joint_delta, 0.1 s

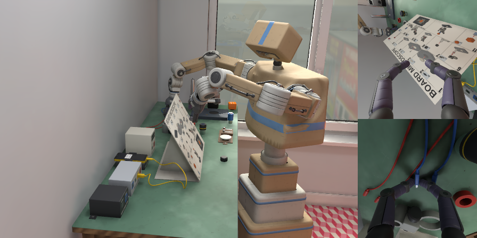R joints 109 66 -125 75 -64 15 -80, 407 -540 19, 12 8 -99, -99 0 -13, 8, tips 0 -13 146, 0 11 146. L joints 113 43 -92 97 -48 36 76, 443 94 280, 5 -77 -64, 4 64 -77, 33, tips 0 25 146, 0 -24 146. Torso joints 400. Base. Camera 808 1597 785, -19 -93 -33, -98 20 1

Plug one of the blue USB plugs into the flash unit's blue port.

R498504500504504497501493t500505500i500497501 L500500500500500500500501t500500500i500500500 B500500500
